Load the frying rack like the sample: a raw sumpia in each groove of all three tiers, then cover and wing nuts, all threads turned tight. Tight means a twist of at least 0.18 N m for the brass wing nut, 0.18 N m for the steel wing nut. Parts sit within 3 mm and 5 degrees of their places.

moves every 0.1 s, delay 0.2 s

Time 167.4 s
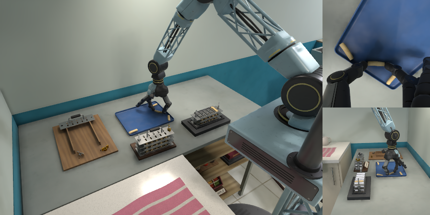C534 R496685522500600500409500541047t500463676i530621660m500533678r470622659e547521482

R507477498500502500500
R515474496500504500500
R527475493500506500500
R539478490500509500500
R549483486500512500500
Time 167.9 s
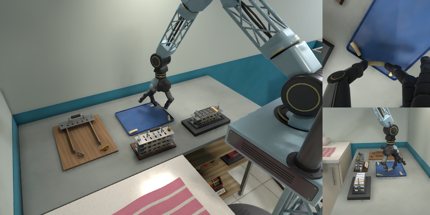C534 R502674520500600500411500546046t500464676i530619662m500533678r470621660e553510478

R555487484500514500500
R558489484499514499500
R558489484499514499500
R558490484499514499500
R556490484499513499500
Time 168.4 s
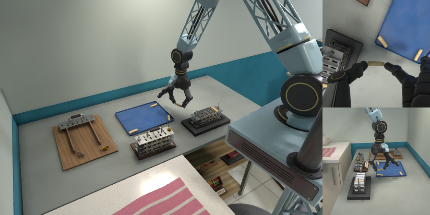C534 R531666512499600500425499566046t500464676i530619662m500533678r470621660e567495472

R553490486499513499500
R548492487500512500500m500497499
R542494488500510500500
R536498489499509499500
R530502492499507499500m500498500
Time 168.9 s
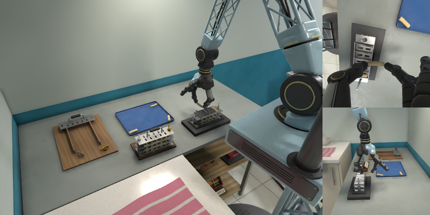C534 R558662505499600501442499581045t500464676i530619662m500533678r470621660e582486468

R522507494500505499500
R513510497500503499500
R506511498
R502509500500501500500
R501505500
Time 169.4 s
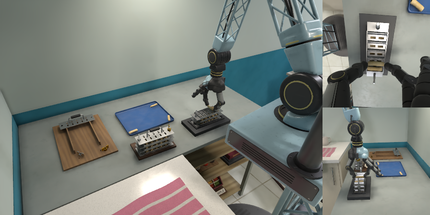C534 R568666502500600500449500586045t500464676i530619662m500533678r470621660e584486471

hold
hold
R500500500
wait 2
Rt500501500m500499500
Rt500501500m500500501
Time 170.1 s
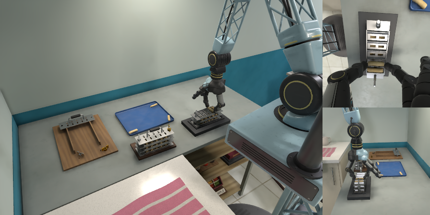C534 R569667502500600500450500586045t500464676i530619662m500533678r470621660e584487472

R500500499t500499500m500501500
hold
Rt500498500m500501499
Rt500498500m500502500
Rt500495500i500502498m500506500r500501499
Ri500504497r500502498
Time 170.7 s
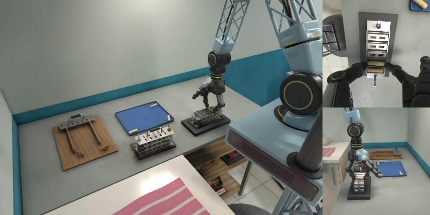C534 R569667501500600500450500586047t500463676i530619662m500534678r470621660e584487472

Ri500505496r500503498
Rr500504497
R500497500
R499491501i500501499
R494487503500503500500
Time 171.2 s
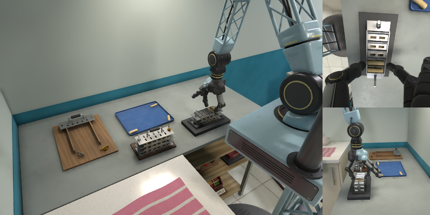C534 R569667501500600500450500586057t500459676i530624658m500539678r470624658e584487471

R487487506500507500500
R477492510500512500500
R466498514499517500500i500502498
R458504518499521500500
R453509521500523500500
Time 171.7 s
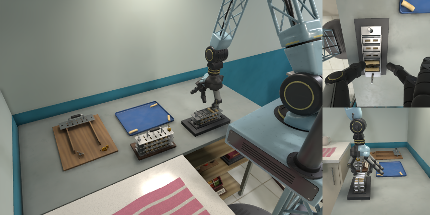C534 R561661505499600500462500592057t500459676i530623658m500539678r470623658e580486467

R451510522500524500500
R450510522500525501500
R450510522501525501500
R451510522501525500500
R450510521500525500500
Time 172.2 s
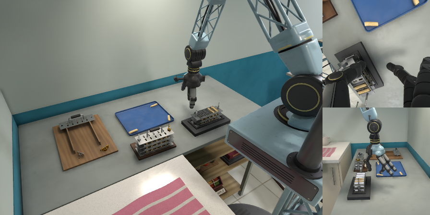C534 R533667517499600498511502599057t500459676i530623659m500540678r470623658e559497468

R450510522500525501500
R452510522500524501500
R452510521500524501500
R455509519501523500500
R460508517501520500500
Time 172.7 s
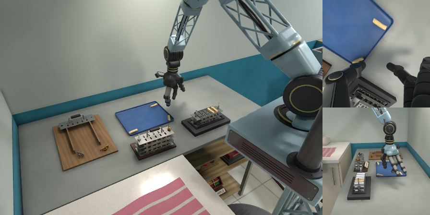C534 R509671528498600497551503586057t500459676i530623659m500540678r470623658e540513466

R467507514500516501500
R473508512500514501500
R479508510501511501500
R483507507501508501500
R489506505500505500500
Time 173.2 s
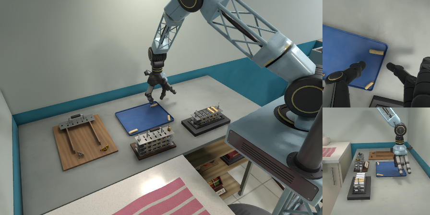C534 R490676536498600497576503565057t500459676i530623659m500540678r470623658e529526465

R496507503500503500500
R498505501
R500502500
hold
hold
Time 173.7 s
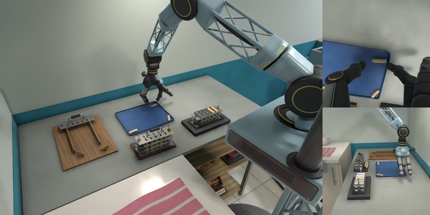C534 R486679537497600498580503559057t500459676i530623659m500540678r470623658e527530466

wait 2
R500501500499499501500
R500503501499499502500
R501506501499499502500
R500508500499499502500
R500507500499499501500
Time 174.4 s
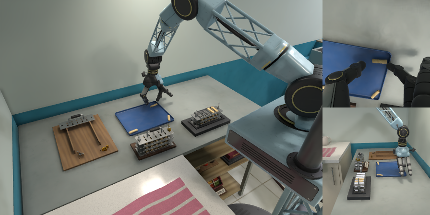C534 R486681538495600497580506560057t500459676i530623659m500540678r470623658e528530468

R500504501
hold
hold
R497499498
R494500495
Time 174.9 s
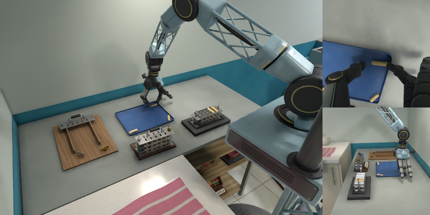C534 R486683538495600496579507561057t500459676i530623659m500540678r470623658e528531470

R491500493
R490500492
R490499492
R491500492
R493500495
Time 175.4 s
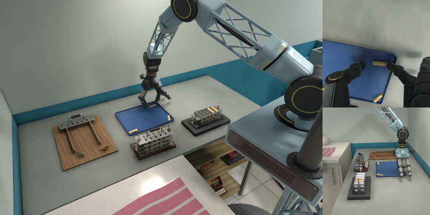C534 R482683535495600496579507561057t500459676i530623659m500540678r470623658e526532467

R496500497
R500500500501500499500
R503501501
R504502503502500497500
R506503505503500496500
